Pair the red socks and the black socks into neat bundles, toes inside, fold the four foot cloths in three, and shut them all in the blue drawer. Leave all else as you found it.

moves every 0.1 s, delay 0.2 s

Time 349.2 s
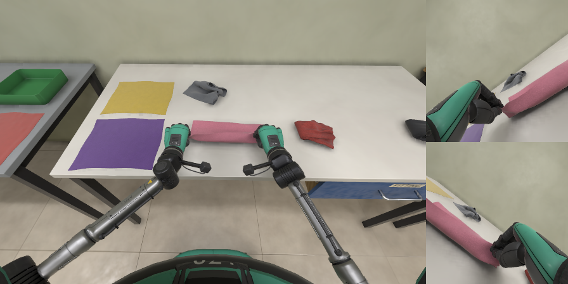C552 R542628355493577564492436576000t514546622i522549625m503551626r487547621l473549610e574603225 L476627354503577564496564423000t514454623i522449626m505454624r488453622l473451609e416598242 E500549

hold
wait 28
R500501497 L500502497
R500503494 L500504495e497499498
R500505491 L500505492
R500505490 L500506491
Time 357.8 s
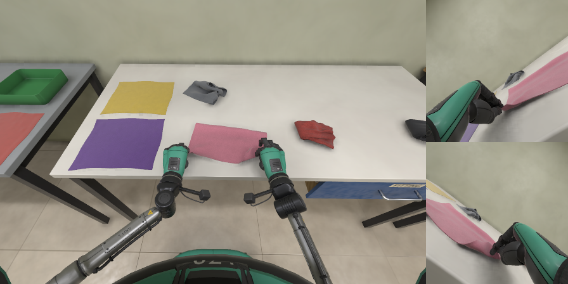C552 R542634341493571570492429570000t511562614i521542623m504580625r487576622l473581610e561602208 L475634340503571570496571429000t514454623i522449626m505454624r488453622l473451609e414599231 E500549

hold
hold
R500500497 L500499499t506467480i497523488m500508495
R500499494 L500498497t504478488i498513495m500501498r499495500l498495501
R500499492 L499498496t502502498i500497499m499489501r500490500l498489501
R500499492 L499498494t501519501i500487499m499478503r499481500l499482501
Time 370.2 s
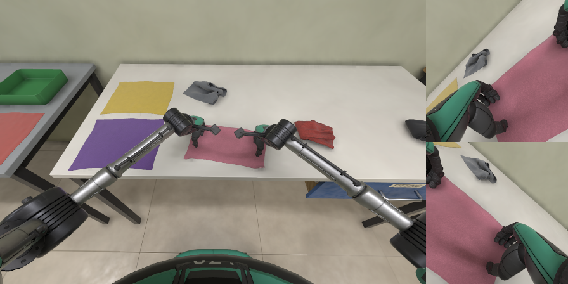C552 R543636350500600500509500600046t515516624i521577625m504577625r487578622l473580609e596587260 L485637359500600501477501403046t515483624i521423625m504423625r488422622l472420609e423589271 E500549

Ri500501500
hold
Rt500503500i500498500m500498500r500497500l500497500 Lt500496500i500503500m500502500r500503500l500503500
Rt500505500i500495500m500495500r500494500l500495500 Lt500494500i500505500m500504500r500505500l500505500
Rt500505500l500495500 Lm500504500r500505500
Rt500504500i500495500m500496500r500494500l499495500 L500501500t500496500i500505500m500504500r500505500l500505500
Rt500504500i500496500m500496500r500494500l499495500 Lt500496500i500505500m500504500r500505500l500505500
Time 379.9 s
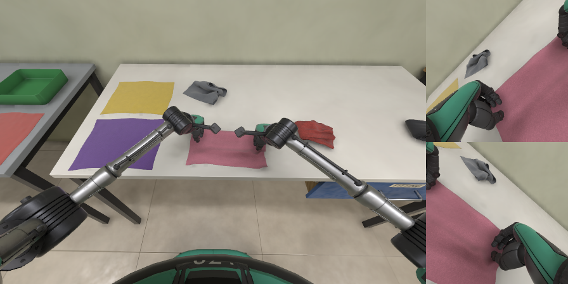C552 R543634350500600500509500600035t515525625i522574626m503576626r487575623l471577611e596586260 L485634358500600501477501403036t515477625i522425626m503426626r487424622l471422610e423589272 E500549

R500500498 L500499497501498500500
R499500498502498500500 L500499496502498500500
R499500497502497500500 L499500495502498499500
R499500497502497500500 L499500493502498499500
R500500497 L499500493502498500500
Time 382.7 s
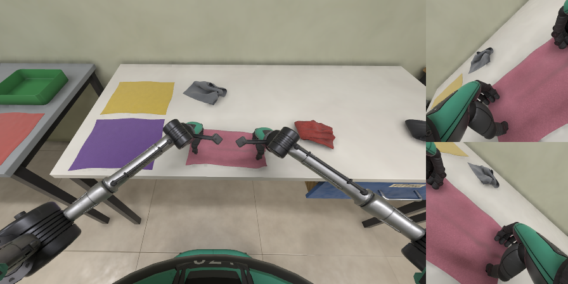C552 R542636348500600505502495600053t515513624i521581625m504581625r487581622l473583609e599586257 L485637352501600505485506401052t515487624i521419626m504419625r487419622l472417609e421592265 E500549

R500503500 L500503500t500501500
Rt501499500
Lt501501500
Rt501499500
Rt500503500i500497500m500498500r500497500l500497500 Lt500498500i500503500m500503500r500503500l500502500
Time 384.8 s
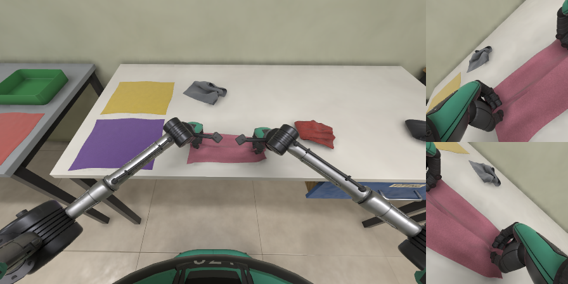C552 R542636348500600502502498600012t516535623i521560625m504563625r488559622l473561609e598586258 L485637352501600503484503401010t515464623i521440624m504438624r487442622l473440610e421592266 E500549

Rt500499500 Lr500501500
Rt500499500
R501503499500500500500t500498500 L500502500501500500500t500502501
R501502499502500500500 L500502500505500500500
R500502499503500500500 L500503499509500499500
R500502499504500500500t500499501 L499504498510500499500l500501500
R500502499504500500500 L499504498508500499500t500503500i500498500m500499500r500495500l500497500
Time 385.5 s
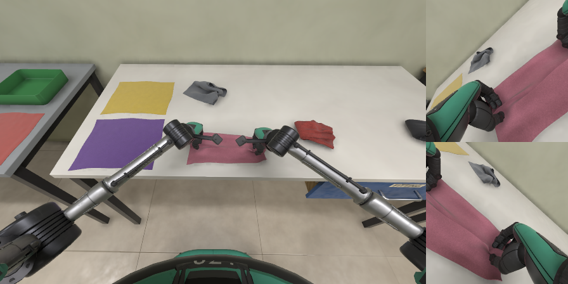C552 R542636348500600505502495600014t516533623i521561625m504563625r488558622l473560609e599586257 L485637352502600509485510402013t515466624i521439625m504438625r487443622l473441610e420593264 E500549

Ri500501500 L499505499505500499500t500510500i500493500m500494500r500491499l499490500
L500505501t500513500i500493500m500493500r500491500l499490500
Rl500499500 Lt500514501r500492500l500492500
Lt500515502
Lt500514502
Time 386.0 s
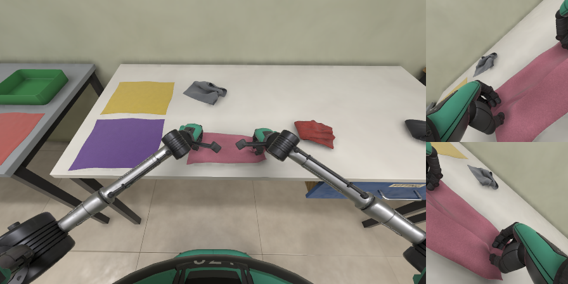C552 R542636348500600509502491600014t515534624i521562625m504563625r488558622l473560609e599587255 L485637352503598518485518403024t515470622i521432625m504431625r487433622l472430610e419594261 E500549

Rt500505499i500497500m500498500 Lt500504502i500503500m500504500r500505500l500506500
Rt502517494i500491497m500495498 Lt500501502i500504500r500505500l500505500
Rt503530486i499484494m501491496r500499500 Lt500500502m500504500r500505500l500506500
Rt504531483i499483493m501490496r500498500l500499500 Lt500500501i500504500m500504500r500505500l500506500
Rt504526485 Lt500499501i500504500m500504500r500505500l500506500
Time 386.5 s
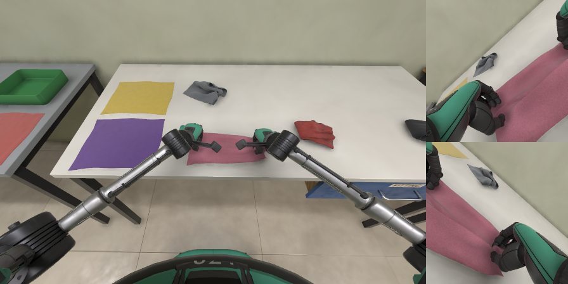C552 R542636348500600509502491600000t515543621i520557624m504559623r488557622l473559609e599587255 L485636352503598517485518403020t515471624i521435625m504435625r487436622l472435610e419594261 E500549

Lt500498501i500504500m500504500r500505500l500507499
Rt504526485i500482493m500493497r500499500l500499500 Lt500498501i500504500m500504500r500505500l500506499
Rm500492497 Lt500498500i500504500m500504500r500505500l500506500
Rt504527485r500499500l500499500 Lt500497500i500504500m500505500r500505500l500505500
Rr500499500l500499500 Li500504500m500505500r500505500l500505500
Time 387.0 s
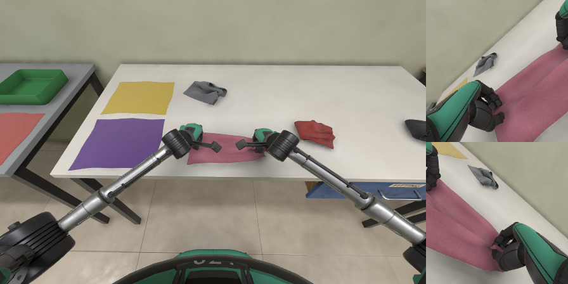C552 R542636348500600509502491600000t516544621i522558624m504558624r488555622l473558609e599587255 L485637352503598517485517403010t515466624i521441625m504441625r487444622l472445609e419594261 E500549

Ri497481492r500499500l500498500 Lt500499501i500504500m500505500r500505500l500505500
Rt504527485m500491496r500499500 Lt500499501i500505500m500505500r500506500
Lt500498501i500505500m500505500
Rr500499500 Lt500497501i500505500m500505500
Ri500480492 Lt500496501i500506499m500505500
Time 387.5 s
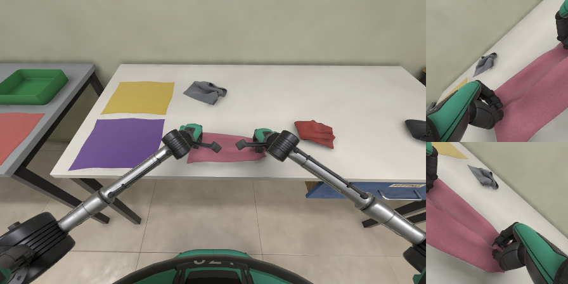C552 R542636348500600509502491600000t514545621i520558625m503558624r488554622l473555609e599587255 L485637352503598517485518403000t515462624i521447626m504448626r487452622l472451609e419594261 E500549

Rm501490497 Lt501495499m500503499
Lt502479492i499514495m501508496
Rt505528484m501490496r500499500 Lt504465482i498521490m501512493
Rt505529484i499480491l499499500 Lt506459477i497524488m501514492
hold
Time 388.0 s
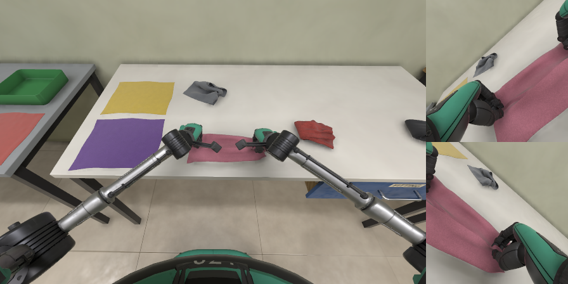C552 R542636348500600509502491600000t515544621i521557625m503557625r488553622l473555609e599587255 L485637352503598518485518403000t515460625i522449626m504450626r487453622l472451609e419594261 E500549

Rl500499500 Lt506461478
Lm501513493
hold
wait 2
R501501501 L499503500e497498502
R501498501 L499500500
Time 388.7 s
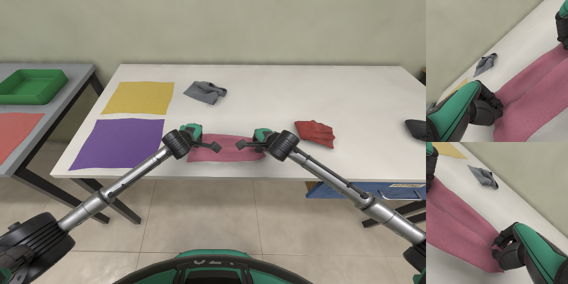C552 R542636348500600509502491600000t515544621i521558625m503557625r488553622l473554609e599587255 L485637352503598518485518403000t514460624i521448626m503451626r487453622l472451609e419594261 E500549

R501496502i499479491 L499497501i497525488
R501493502 L499493501
R501491501 L500490502m502513493
R501490502m501490496 L500488502
R501489503 L500488502t506460478
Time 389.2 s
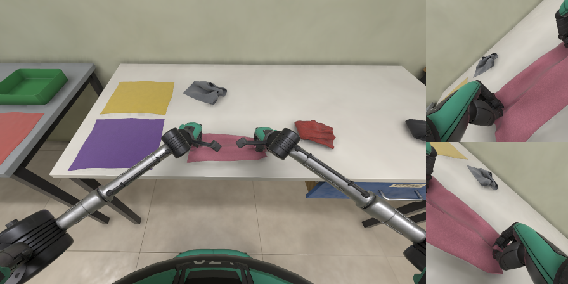C552 R542634348500600509502491600000t513544621i517558625m503557625r488553622l473554609e599586255 L485635352503598517485517403000t514460625i522449626m503451626r487453622l472451609e418593262 E500549

R501489503r500499500 L500489503
R501490503503500500500t507530483 L500489503502500500500
R501490503506500499500l500499500 L500488503505499499500
R501490503508501499500 L500488504507499499500
R501490504509501500500e504498497 L500488505507499499500
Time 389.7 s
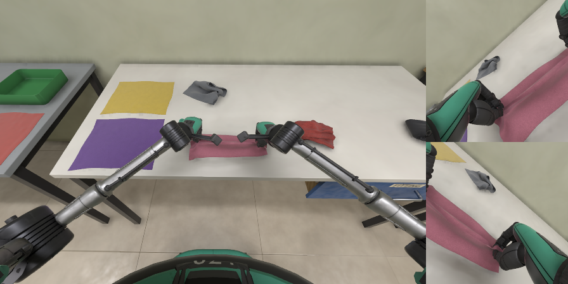C552 R542628349500599512502488599000t513544621i517558625m503557625r488552622l473554609e600585256 L485629354503598519485519403000t515459625i522449626m504451626r487453622l472451609e418592263 E500549

R500490506509501500500i503478491 L500489506506499499500
R500490507508501500500 L500489506506499499500
R501491507508501500500m501490495 L501490507506500499500
R501491507508500500500m501489495 L501490507507500500500
R501491507508500499500r500499500 L501490507506499500500
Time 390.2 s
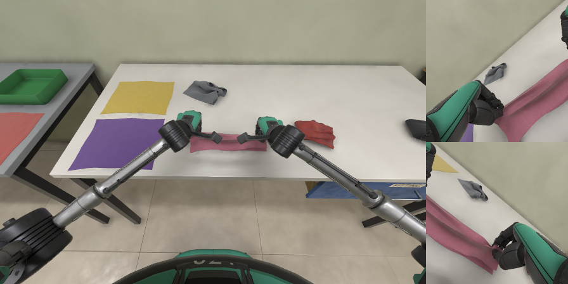C552 R542623353501596526503474596000t515545622i522557626m503557625r488552622l473553609e601585254 L486622357505595531487531406000t515459625i522449626m504451626r487453622l472451609e418592262 E500549

R500492507508501499500 L501491507506499499500
R500493507507501500500 L500492508506499499500
R500494508506501500500 L500493508505500499500
R501494508506500500500 L500494508504500499500
R501495507506500500500 L500494507504499499500
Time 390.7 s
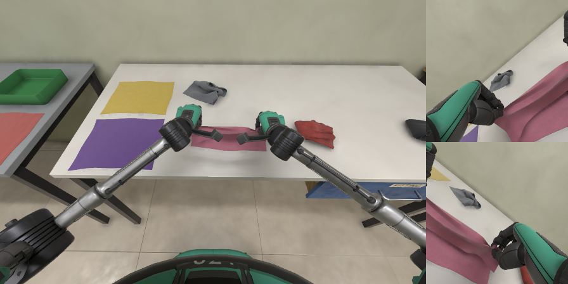C552 R543618357502592539504461592000t516545622i523557626m503556625r488551622l473553609e600586253 L486618361505591541488541410000t514459625i522449626m504451626r487453622l472451609e419593262 E500549

R501496505505501500500 L500495506504499499500
R500497504504501500500 L500496505503500500500
L500498503502500500500
R500500501
hold
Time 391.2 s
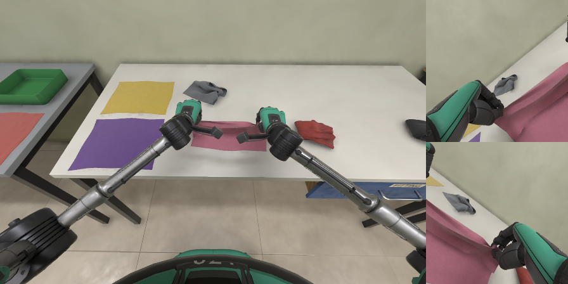C552 R543616361502588547505453588000t516545622i523557626m503556625r488551622l473553609e599587253 L486615365506588546489547412000t514459625i522449626m504451626r487453622l472451609e419593263 E500549

hold
hold
hold
hold
hold
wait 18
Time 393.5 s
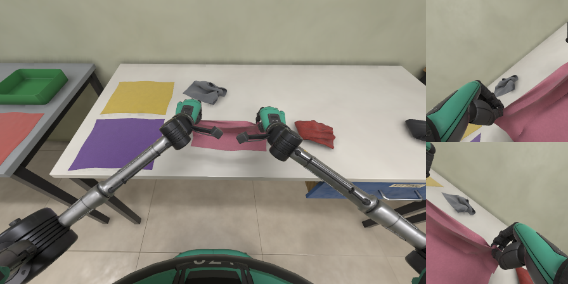C552 R543616361502588547505453588000t516545622i523557626m503556625r488551622l473553609e599587253 L486615365506588547489547412000t514459625i522449626m504451626r487453622l472451609e420593262 E500549

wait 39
R500500498501500500500 L500500498501500500500
R500501496 L500501495
R500502494502500500500 L499502493502500500500
R499502493503500499500 L499502493503500500500
R499504492503500499500i497478490 L499503493503500500500
R500505492503500500500 L499503493503500499500
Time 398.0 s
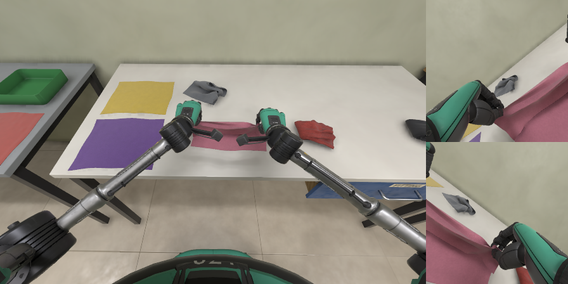C552 R543617359502587549505451587000t516545622i523557626m503556625r488551622l473553609e600588251 L486616363506587549489549413000t514459625i522449626m504451626r487453622l472451609e419594260 E500549

R500505492503500500500 L499504492503500499500e496501492
R500505492503500500500 L499505492503500500500
R500506492503500500500 L499506492503500500500
R500507493504500500500 L499508492504500500500
R500508493504500500500 L498508493504499500500
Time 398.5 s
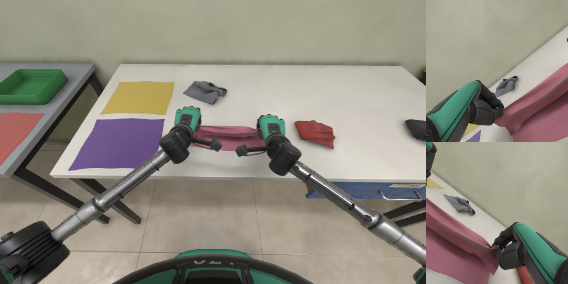C552 R543620355503584554504446584000t515545622i520558625m503556625r488551622l473553609e600589246 L486618359507584554490554417000t514459625i522449626m504451626r487453622l472451609e417595255 E500549

R500508493504500500500 L499509493504500499500
R501509493504500499500 L499510493504500499500
R500509493504500499500 L499510493504500500500
R500509494504501500500e499502493 L499510493504500500500
R500509493504501500500 L499510493504500499500
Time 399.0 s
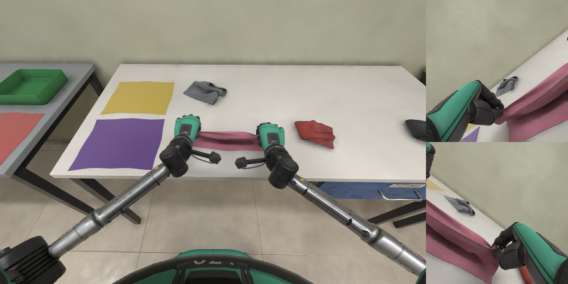C552 R543624352503580559504441580000t515545622i520558626m503556625r488551622l473553609e599591241 L485623356507580559490559420000t514459625i522449626m504451626r487453622l472451609e418598249 E500549

R500509493504500500500 L499510492504500499500
R500509493503500500500 L499510492503499500500
R500508493503500500500 L499509492503500500500
R500507493503500500500 L499508493503500500500
R499507493503500499500 L499508493503500500500
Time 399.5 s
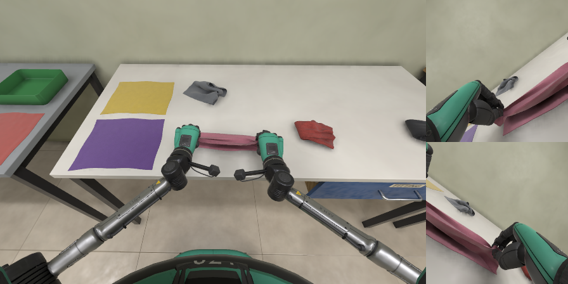C552 R543628348503576564504435576000t515545621i520558626m503556625r488551622l473553609e598592237 L485628352508576564491565424000t514459625i522449626m504451626r487453622l472451609e419600243 E500549

R500506494503500499500 L499507493503500499500
R500506494503500500500 L499507493503500500500
R500505494 L499507494503500500500
R500504495502500500500 L500506495
R500504496502500500500 L499505495502500500500
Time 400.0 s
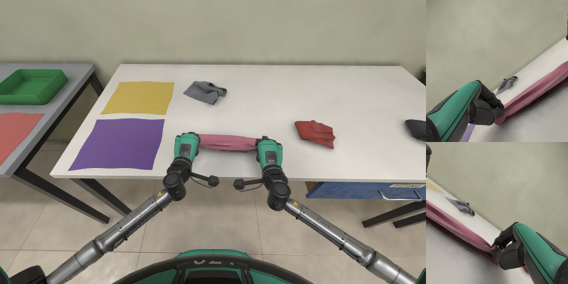C552 R542632345503573568504431573000t515545621i520558626m503556625r488551622l473553609e597593234 L485631349508573568491569428000t514459625i522449626m504451626r487453622l472451609e420601238 E500549

R500504496502500500500 L499504496502500500500
R500503497 L499504497
hold
hold
R500500500
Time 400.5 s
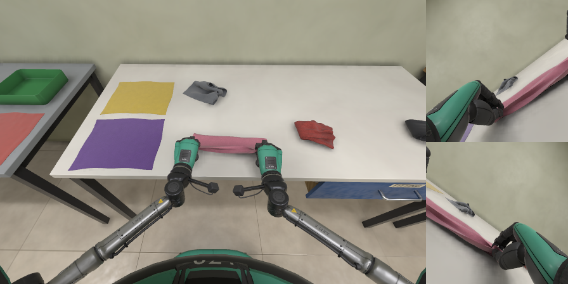C552 R542634343503571570503430571000t515545621i520558626m503556625r488551622l473553609e597593232 L485634347509571570491571430000t514459625i522449626m504451626r487453622l472451609e420601236 E500549

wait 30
Rt504523487i500482492m501493496r500503500l499502501 Lt505467483i497519491m501509494r500497500l499497500
Rt502504497i500496497m501502498r500511500l498510501 Lt502489494i499500499m500494499r500492500l498488501
Rt500485502i500508499m501511500r500515500l500512500 L500499499t501511500i499486500m500486500r499482500l499482501
R500499499t500479503i499511500m501512501r500510499l501515499 Lt500517500i499483500m500483499r500479501l501482500
Rt500478503i500513501m500510501r500509500 Lt500520501i499482499m500485499r500487500
Rt500490502i500506501 L500500500t500510500i500492499m500492499l501494499
